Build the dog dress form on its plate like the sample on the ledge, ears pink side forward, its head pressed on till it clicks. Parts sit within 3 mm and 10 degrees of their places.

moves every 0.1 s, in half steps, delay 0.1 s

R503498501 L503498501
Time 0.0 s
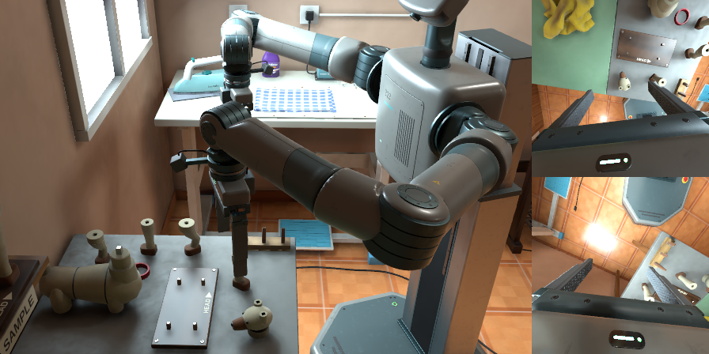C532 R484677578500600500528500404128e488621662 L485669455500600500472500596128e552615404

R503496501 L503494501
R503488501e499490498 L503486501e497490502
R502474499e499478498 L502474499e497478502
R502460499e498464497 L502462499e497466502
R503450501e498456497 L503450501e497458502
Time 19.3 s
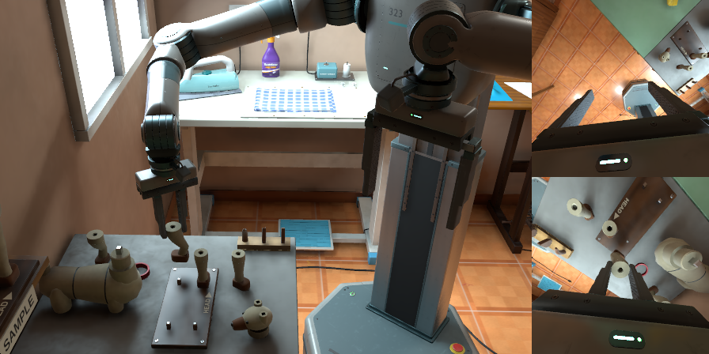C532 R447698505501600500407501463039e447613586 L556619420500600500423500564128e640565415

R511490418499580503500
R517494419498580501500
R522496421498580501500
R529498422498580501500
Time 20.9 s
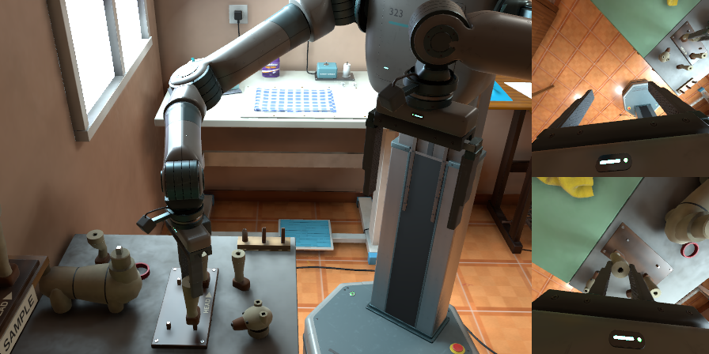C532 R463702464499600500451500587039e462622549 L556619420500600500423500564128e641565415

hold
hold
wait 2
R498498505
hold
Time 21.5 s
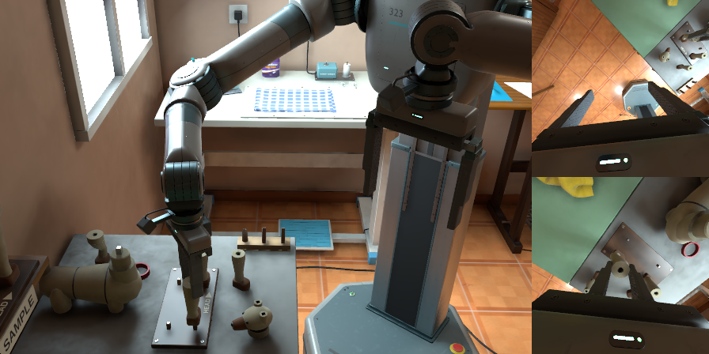C532 R463702464499600500451499587039e462622548 L556619420500600500423500564128e641565415

R498498505
hold
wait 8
R504500502499498498500
R505502502
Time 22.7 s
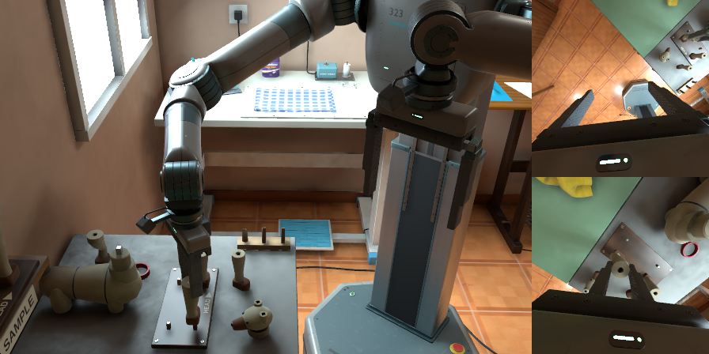C532 R463702464500600500451500587039e462622549 L556619420500600500423500564128e640565415

R504506502500498500500
R501510502
R501512502
R501512502
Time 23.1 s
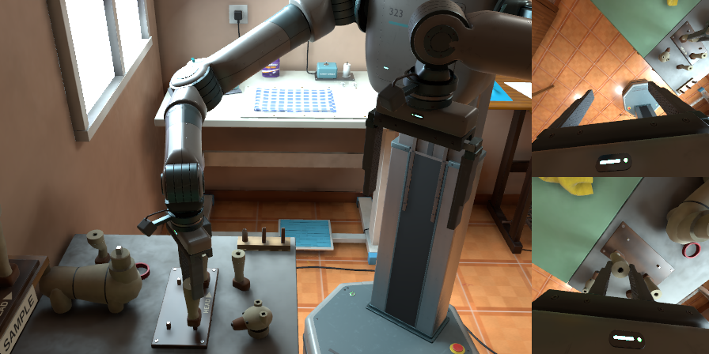C532 R463703464500600500450499587039e462623549 L556619420500600500423500564128e641565415

R502512503
R500514504
R500514504
R499512503
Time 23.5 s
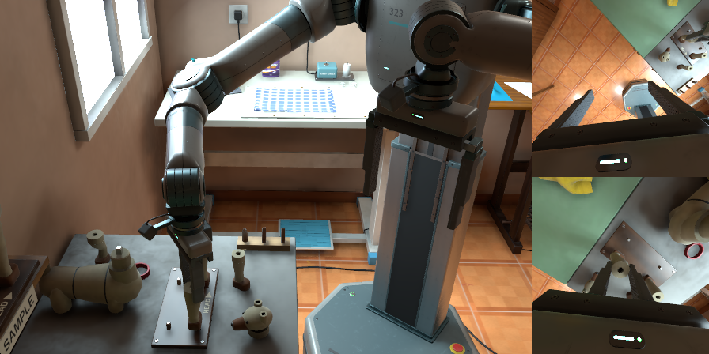C532 R463706464500600500450500587039e463624549 L556619420500600500423500564128e641565415

R501512502
R501510502
hold
hold
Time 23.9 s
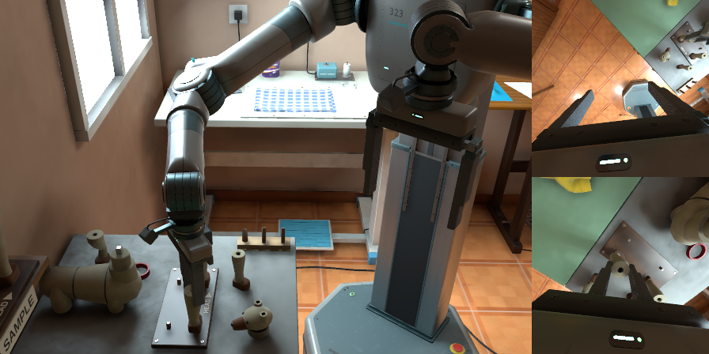C532 R463708464500600500450500587039e463625548 L557619420500600500423500564128e640565415

hold
R501498502
hold
hold
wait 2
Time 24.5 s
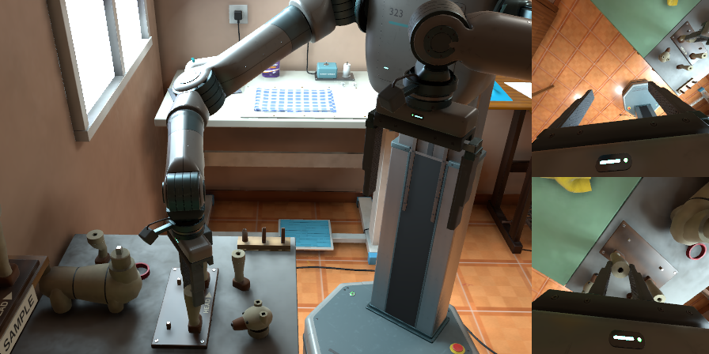C532 R463708464500600500450500587039e463625548 L556619420500600500423500564128e640565415

hold
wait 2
R501498502500500500513
hold
hold
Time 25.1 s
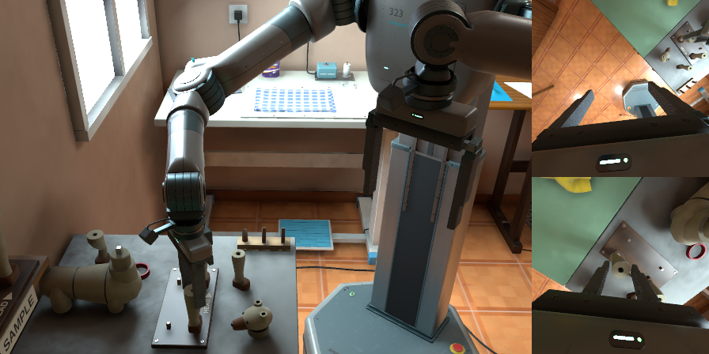C532 R463708464500600500450499587052e463625548 L556619420500600500423500564128e640565415

R500490504
R500478504
R503456510500498500500
R510434517500496500500
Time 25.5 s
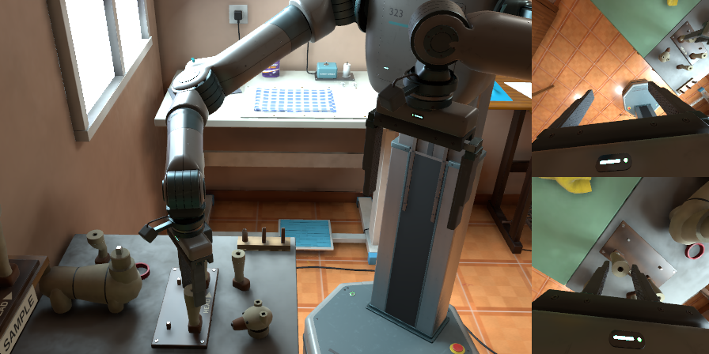C532 R463705464500600500450499587052e462624549 L556619420500600500423500564128e641565415

R526426543499492498500
R547434575499486498500
R564458602500482500500
R575482616500478500500
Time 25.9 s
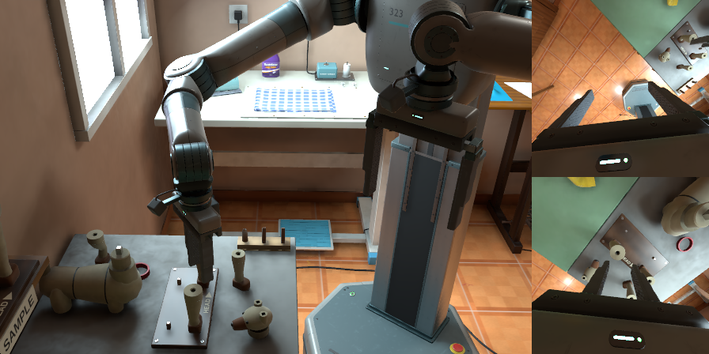C532 R470694474499600499444500583052e456620559 L556619420500600500423500564128e641565415

R575504616502478499500
R570518608501480497500
R558528587502484496500
R543528563502488499500
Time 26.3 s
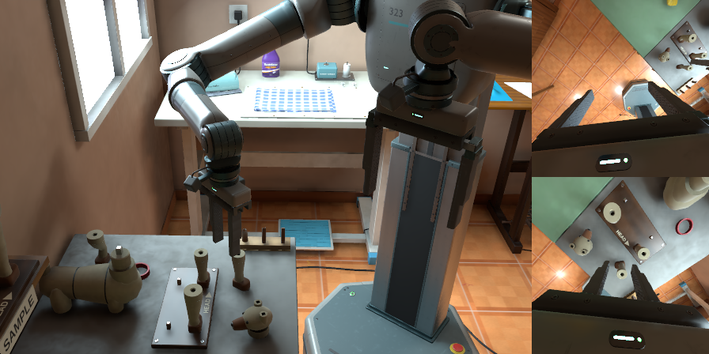C532 R482695493499600499435500576052e452623573 L556619420500600500423500564128e640565415

R527524540
R515518522502496499500
R508512509
hold
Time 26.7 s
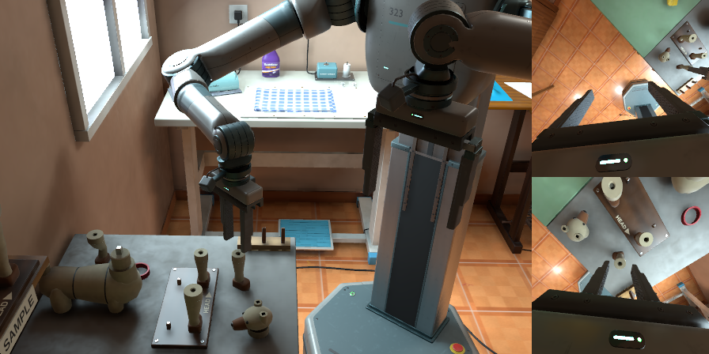C532 R485699498500600500432500573052e453625576 L556619420500600500423500564128e640565415

hold
hold
R501510502
R501524502
R501546502
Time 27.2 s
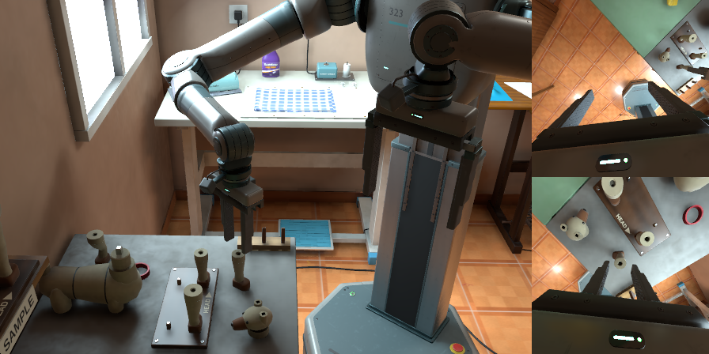C532 R485700498500600500432500573052e453625576 L556619420500600500423500564128e640565415

R501556502
R501552502
R501536502
R501518502
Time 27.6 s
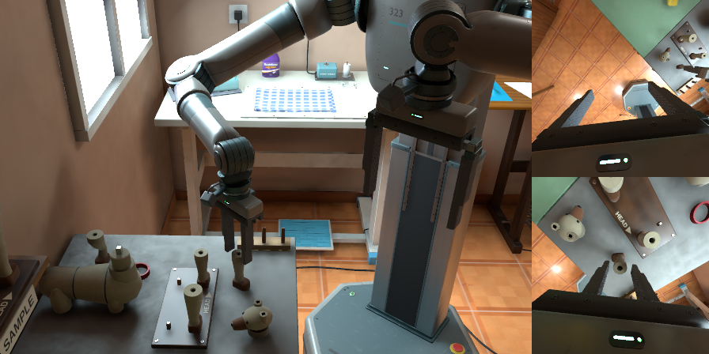C532 R485709498500600501432500573052e455630576 L556619420500600500423500564128e640565415

R501506502498500501471
hold
hold
hold
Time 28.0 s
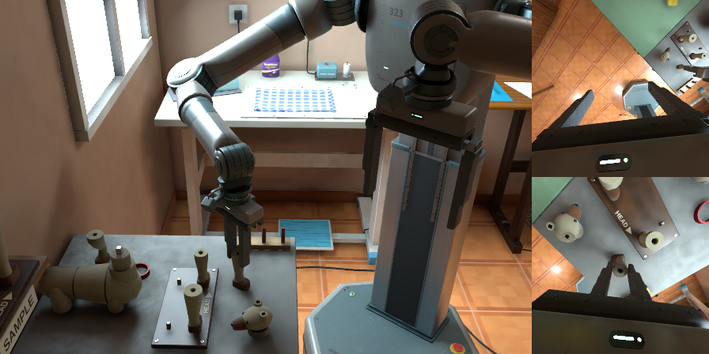C532 R485711498500600500432500573031e455630576 L556619420500600500423500564128e640565415

R501496502
R500486504500498500500
R495474512500492500500
R484464529500474500500
R471462551500456500500
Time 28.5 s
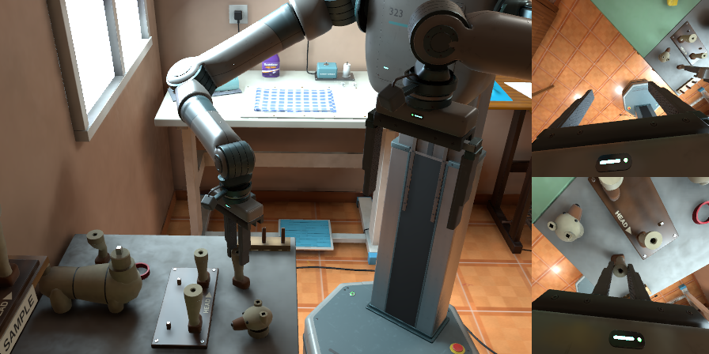C532 R485709499500600500430500571031e454628578 L556619420500600500423500564128e640565415

R459466567500438500500e470452561
R453470570500428500500e470448565
R447476564502420499500e474448563
R448480555502416499500
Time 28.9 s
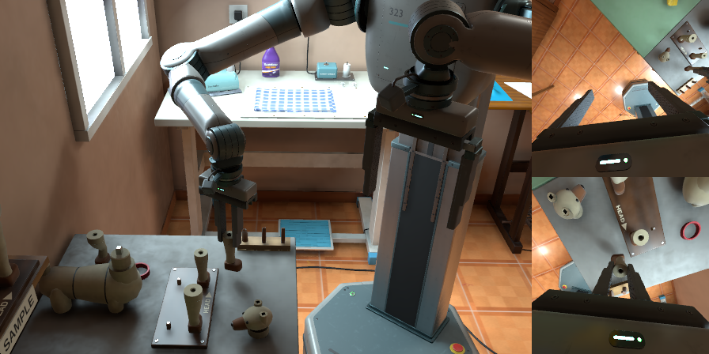C532 R478703509500600499409500541031e449620590 L556619420500600500423500564128e640565415

R447482541502412499500
R447484528500410500500
R445486513500408500500
R446490498500408500500
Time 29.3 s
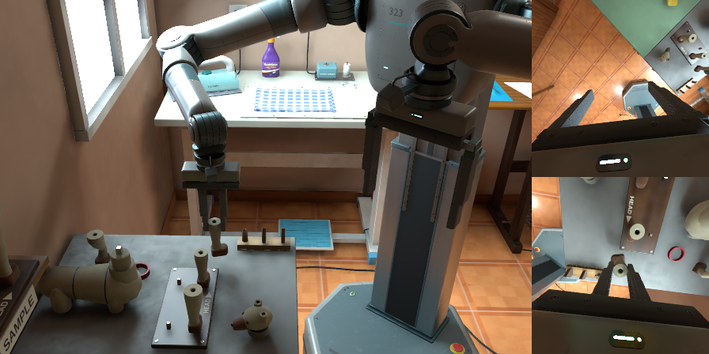C532 R468700516500600500401500489031e446613597 L556619420500600500423500564128e640565415

R448490481500408500500
R451494466500410500500
R454494450498412501500e498484451
R455498440499414503500
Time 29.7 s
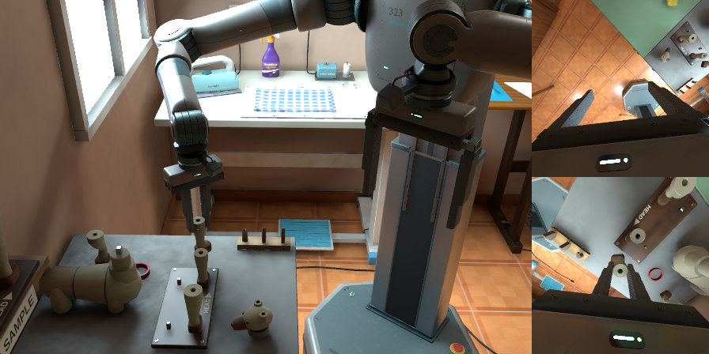C532 R460699513501600500417501444031e446611595 L556619420500600500423500564128e640565415

R457500432499420503500
R463504431499428503500
R473506440498442501500
R483508454498458501500
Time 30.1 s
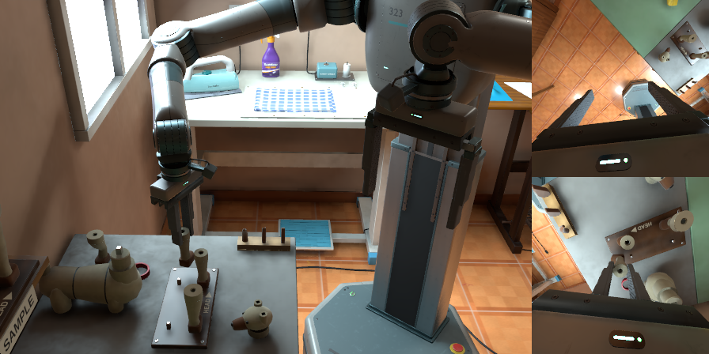C532 R451700501500600500458500409031e446609582 L556619420500600500423500564128e640565415

R491508473500476500500
R495508487500488500500
hold
R500502500498498501500
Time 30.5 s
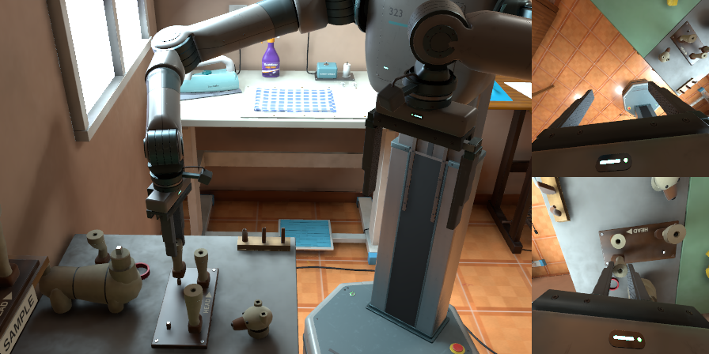C532 R449702496500600500472500404031e447610578 L556619420500600500423500564128e640565415

hold
hold
hold
hold
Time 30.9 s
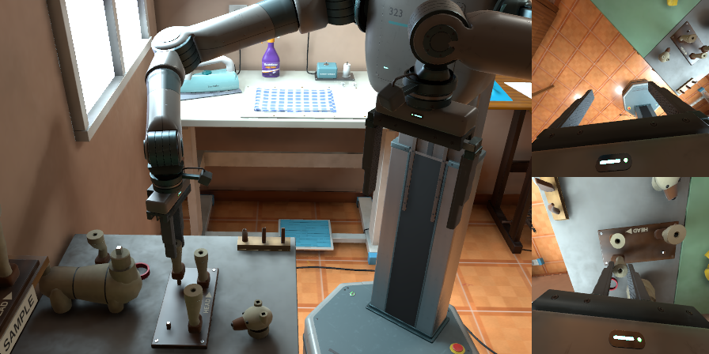C532 R449702495500600500472499404031e447610578 L556619420500600500423500564128e640565415

hold
R503498501
hold
hold
R503496501
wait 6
R503500501500498500500
R503502501
R503506501
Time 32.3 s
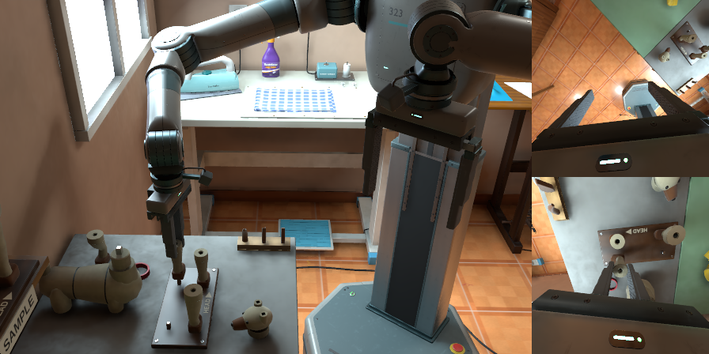C532 R450702495500600500473500404031e447610578 L556619420500600500423500564128e640565415

R501508502
R501512502
R501512502
R501512502
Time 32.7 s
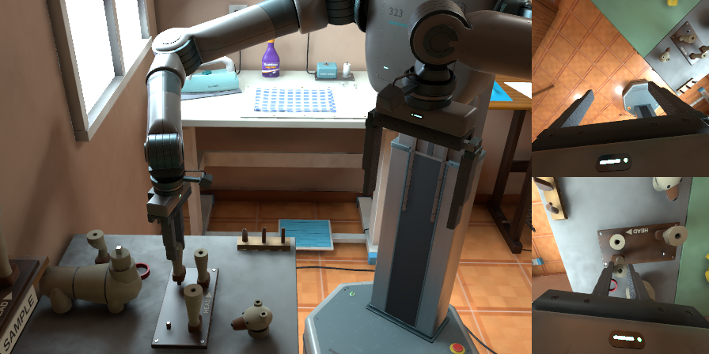C532 R450704495500600500473500404031e448611577 L556619420500600500423500564128e640565415

R501512502
R501514502
R501512502
R503512501
